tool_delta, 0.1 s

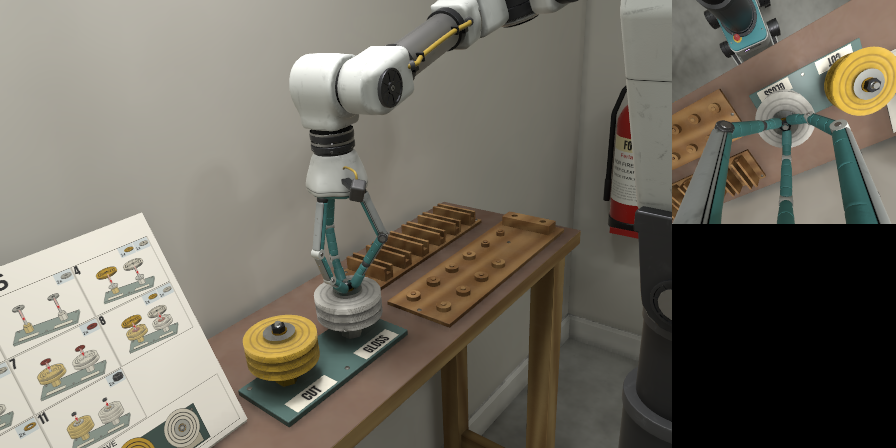R -28 422 765, -1 100 0, -98 -1 17, 10, tips 0 -10 198, 13 3 199, -7 9 198. Base. Camera 515, -4 39 92, 99 10 0

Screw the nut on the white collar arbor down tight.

R502500500500500510556t500539480i445481466m542463467 B500500500
